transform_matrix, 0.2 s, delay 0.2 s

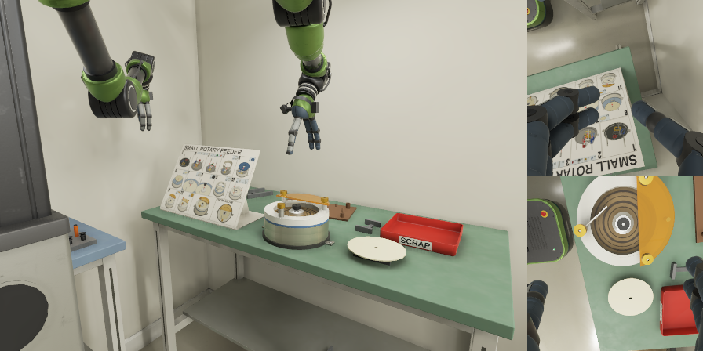R 656 47 299, 0 -1 -100, 100 0 0, 126, tips 0 -75 146, 12 74 147, -12 74 147. L 531 687 351, 0 -1 -100, 35 94 -1, 30, tips 0 24 145, 12 -23 146, -12 -23 146. Base. Camera -168 -434 409, 78 60 -20, 61 -79 -1
right matrix: 0.000 1.000 -0.004 0.656 1.000 0.000 -0.006 0.047 -0.006 -0.004 -1.000 0.299; gripper: 0.126; thumb: 0.000 -0.075 0.146; index: 0.012 0.074 0.147; middle: -0.012 0.074 0.147
left matrix: -0.938 0.346 0.003 0.531 0.346 0.938 -0.008 0.687 -0.005 -0.006 -1.000 0.351; gripper: 0.030; thumb: 0.000 0.024 0.145; index: 0.012 -0.023 0.146; middle: -0.012 -0.023 0.146
base: 0.000 0.000 0.000

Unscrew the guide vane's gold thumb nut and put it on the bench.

right matrix: 0.000 1.000 -0.004 0.657 1.000 0.000 -0.002 0.044 -0.002 -0.004 -1.000 0.299
left matrix: -0.938 0.346 0.002 0.531 0.346 0.938 -0.005 0.684 -0.004 -0.004 -1.000 0.353; thumb: 0.000 0.024 0.146; index: 0.012 -0.024 0.146; middle: -0.012 -0.024 0.146
base: 0.003 0.024 0.031
